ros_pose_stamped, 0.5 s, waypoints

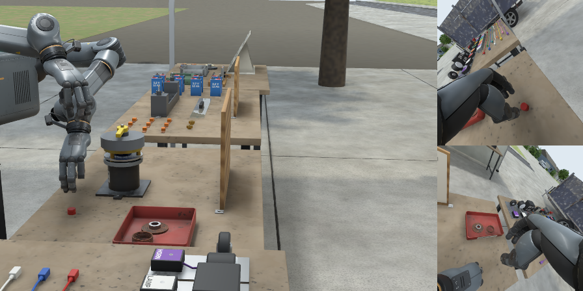R 604 -265 292, 1 1 -100, 93 -37 1, 33, tips 17 22 123, 26 71 124, 6 71 124, -13 40 67. L 537 -220 84, 0 0 -100, -49 87 0, 32, tips 17 -22 124, 26 -71 125, 6 -71 125, -13 -40 67. Base. Camera 1490 -1343 591, -40 87 -27, 91 42 1
right_pose: {position: {x: 0.6040, y: -0.2648, z: 0.2920}, orientation: {x: -0.827, y: -0.562, z: -0.005, w: 0.000}}
right_gripper: {position: 0.0332}
right_thumb: {thumb_x: 0.0165, thumb_y: 0.0217, thumb_z: 0.1233}
right_index: {index_x: 0.0258, index_y: 0.0713, index_z: 0.1245}
right_middle: {middle_x: 0.0056, middle_y: 0.0714, middle_z: 0.1245}
right_ring: {ring_x: -0.0131, ring_y: 0.0400, ring_z: 0.0665}
left_pose: {position: {x: 0.5369, y: -0.2201, z: 0.0840}, orientation: {x: 0.251, y: -0.968, z: 0.002, w: 0.001}}
left_gripper: {position: 0.0325}
left_thumb: {thumb_x: 0.0171, thumb_y: -0.0222, thumb_z: 0.1239}
left_index: {index_x: 0.0257, index_y: -0.0710, index_z: 0.1248}
left_middle: {middle_x: 0.0056, middle_y: -0.0713, middle_z: 0.1248}
left_ring: {ring_x: -0.0131, ring_y: -0.0401, ring_z: 0.0667}
base: {forward: 0.0000, left: 0.0000, turn_left: 0.000}

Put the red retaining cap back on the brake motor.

right_pose: {position: {x: 0.6040, y: -0.2645, z: 0.2921}, orientation: {x: -0.827, y: -0.562, z: -0.005, w: 0.000}}
right_gripper: {position: 0.0329}
right_thumb: {thumb_x: 0.0166, thumb_y: 0.0217, thumb_z: 0.1233}
right_index: {index_x: 0.0259, index_y: 0.0712, index_z: 0.1244}
right_middle: {middle_x: 0.0056, middle_y: 0.0714, middle_z: 0.1250}
right_ring: {ring_x: -0.0131, ring_y: 0.0401, ring_z: 0.0666}
left_pose: {position: {x: 0.5359, y: -0.2228, z: 0.0155}, orientation: {x: 0.236, y: -0.972, z: 0.001, w: -0.003}}
left_gripper: {position: 0.0320}
left_thumb: {thumb_x: 0.0172, thumb_y: -0.0223, thumb_z: 0.1240}
left_index: {index_x: 0.0255, index_y: -0.0711, index_z: 0.1247}
left_middle: {middle_x: 0.0056, middle_y: -0.0714, middle_z: 0.1248}
left_ring: {ring_x: -0.0131, ring_y: -0.0400, ring_z: 0.0671}
base: {forward: -0.0002, left: 0.0000, turn_left: 0.000}
